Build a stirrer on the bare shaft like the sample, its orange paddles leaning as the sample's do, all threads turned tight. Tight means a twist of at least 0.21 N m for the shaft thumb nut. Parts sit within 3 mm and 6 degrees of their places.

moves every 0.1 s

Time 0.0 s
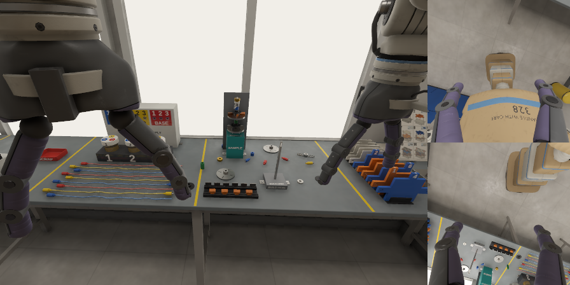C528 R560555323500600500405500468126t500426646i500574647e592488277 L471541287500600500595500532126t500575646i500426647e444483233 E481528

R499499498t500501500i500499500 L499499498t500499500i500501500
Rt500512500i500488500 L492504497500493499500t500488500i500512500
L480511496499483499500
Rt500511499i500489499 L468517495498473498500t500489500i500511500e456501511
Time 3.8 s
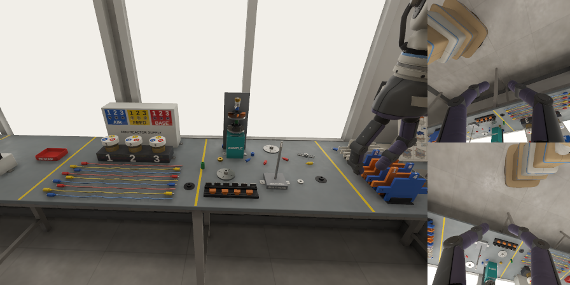C528 R566553324495600506404496474034t500474646i500525647e598489273 L399586277512597523411500545034t500525646i500475647e365519213 E481528

R524497502505506507500e522508483
R525499502506506508500e525511482
R526500502507506509500e528515480
R526503501507506511500e530520480 L501499499
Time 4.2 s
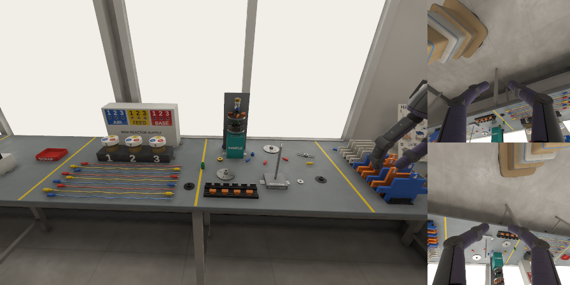C528 R575553325485598514403487480034t500474646i500525647e609494265 L399586277512597523411500545034t500525646i500475647e365519214 E481528

R524507501506506512500e531525480
R521511500506505513500e530529483
R516515500505504514500e529534485
R511519500504502515500e528539489
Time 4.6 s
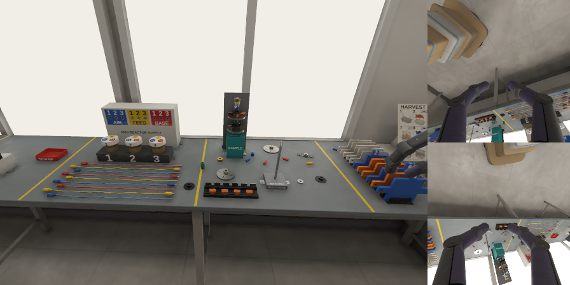C528 R584559326464590524407467486034t500474646i500525647e622507257 L399586277512597523411500545034t500525646i500475647e365519214 E481528

R505524500503500515500e526542494
R497526500502498514500
R488529499501496513500
R479530499500493512500e513544513
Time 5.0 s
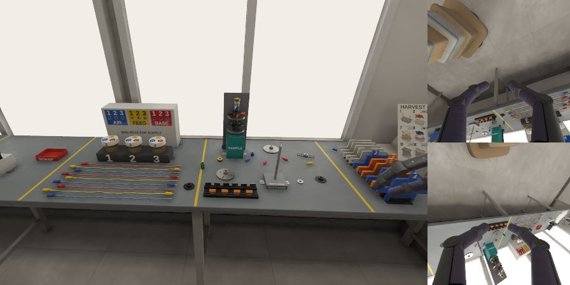C528 R581571327446580524416449481034t500474646i500525647e632525256 L399586277512597523411500545034t500525646i500475647e364519214 E481528

R471528500500490510500e509543521
R465524500501487508500e504539527
R459520499502485507500e500533529
R455516497503483504500e494525534
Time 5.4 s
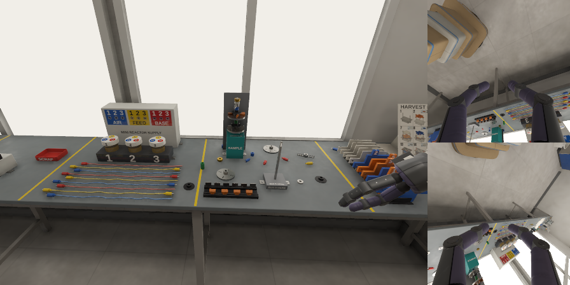C528 R565580327433573514428440465034t500474646i500525647e634541266 L399586277512597523411500545034t500525646i500475647e364519214 E481528

R454513495504482501500e490518538
R455510494505481499500
R460506493506481497500e485504535
R464505492507481495500e483495535 Le501499501
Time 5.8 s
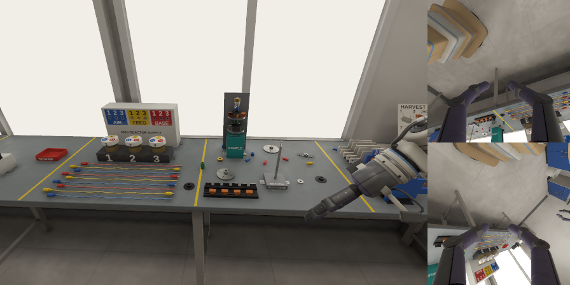C528 R547585324433574500440445442034t500474646i500525647e629547281 L399586277511597523411500545034t500525646i500475647e365519214 E481528

R471504493508483492500e483488531
R477503493509484490500e482481527
R484502494509486489500e482477522
R491501496509488488500e481474518
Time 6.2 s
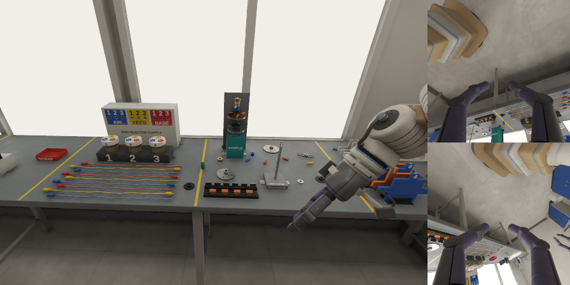C528 R539587322445583496448462424034t500474646i500525647e622539292 L399586277511597523411500545034t500525646i500475647e365519213 E481528

R496501499509490488500e483473513
R501500501509491488500e484472509
R505499502509492488500e485471505
R508498503508494488500e487472502
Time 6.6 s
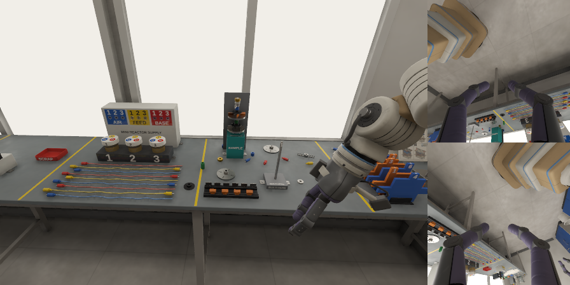C528 R540588323461592501453481414034t500474646i500525647e616528296 L399586277512597523411500545034t500525646i500475647e365518213 E481528

R510497504508496489500e489476500
R510497504507498490500e490479499
R510497503506498492500e492482497
R509496503505499493500e494485497
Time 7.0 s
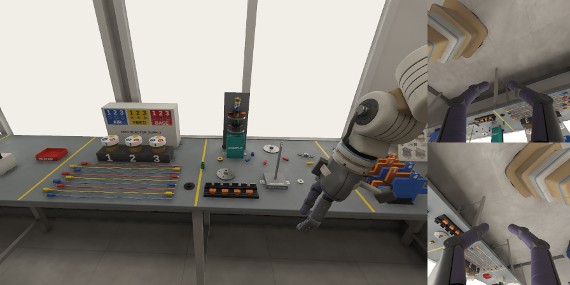C528 R544587325473596509455495411034t500474646i500525647e612519295 L399586277512597523411500545034t500525646i500475647e365519213 E481528

R507496502504499495500e495489498
R505497501e496492498
R503498500501500498500e498496500
Re498498501
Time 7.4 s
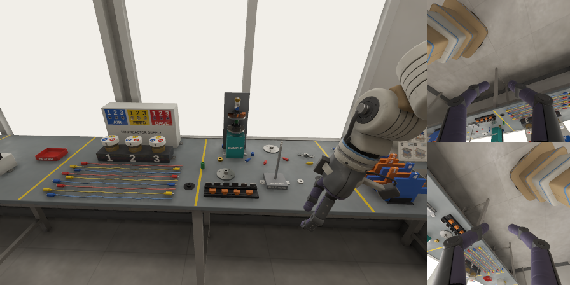C528 R546586326477597512455500411034t500474646i500525647e611516294 L399586277512597523411500545034t500525646i500475647e365518213 E481528

hold
hold
hold
B502497501
B506493503
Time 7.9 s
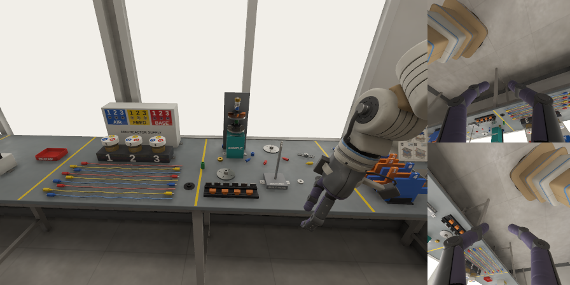C528 R546586326477597512455500411034t500474646i500525647e611516294 L399586277512597523411500545034t500525646i500475647e365519214 E481528

B511487504
B516480506
B521474509
B525469511
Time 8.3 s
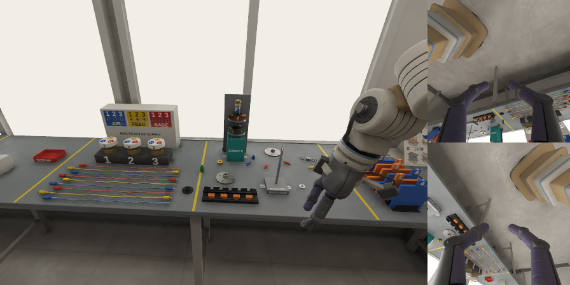C528 R546586327477597512455500411034t500474646i500525647e611516295 L399586277512597523411500545034t500525646i500475647e365518214 E481528

B529464512
B532460513
B537455515
B540452516
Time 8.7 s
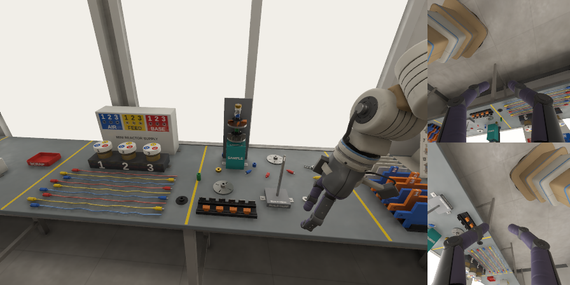C528 R546586326477597512455500411034t500474646i500525647e612516298 L399586277512597523411500545034t500525646i500475647e367519216 E481528

B543447518
B544446518
B546443519
B548442519
